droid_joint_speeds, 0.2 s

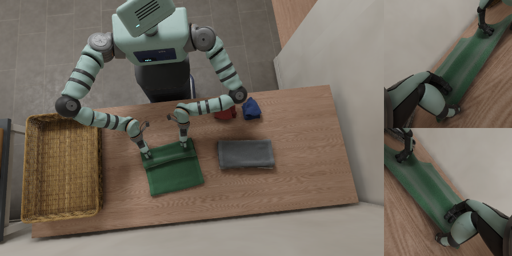R joints 103 50 -124 112 24 -53 135, 532 -120 17, 19 6 -98, 94 28 20, 34, tips 13 17 104, 18 63 105, 3 64 105. L joints 64 44 -75 117 44 -99 121, 497 81 17, 20 0 -98, -98 2 -20, 32, tips 13 -18 104, 18 -62 105, 3 -63 105. Torso joints 213. Base. Camera 659 128 1186, -20 1 -98, 10 99 -1

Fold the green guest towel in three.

[-0.05, -0.01, 0.04, -0.05, -0.07, -0.03, 0.02, 0.67, 0.000, 0.011, -0.002, 0.000, -0.013, 0.000, 0.000, -0.021, -0.002, -0.01, 0.01, -0.01, -0.02, -0.09, 0.05, -0.01, 0.69, 0.000, -0.009, 0.002, 0.000, 0.018, 0.001, 0.000, 0.022, 0.001, 0.000, 0.000, 0.000, 0.00]
